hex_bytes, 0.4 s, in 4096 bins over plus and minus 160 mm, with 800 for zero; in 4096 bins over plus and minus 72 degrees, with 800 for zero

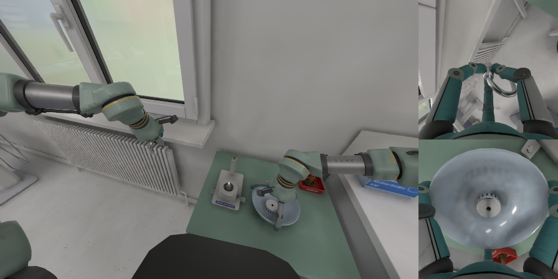R 262 559 284, 0 100 0, 26 0 97, 142, tips 0 -95 138, 85 49 136, -86 49 136. L -195 329 421, 2 85 53, 68 38 -62, 14, tips 0 15 147, 13 -7 146, -13 -7 146. Base. Camera 609, 0 62 78, 100 0 0

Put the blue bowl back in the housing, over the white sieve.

81A8056C08008008000008008E38266CD76280892A75F80B800800800800800800FFF800800800800800800800800800800800800
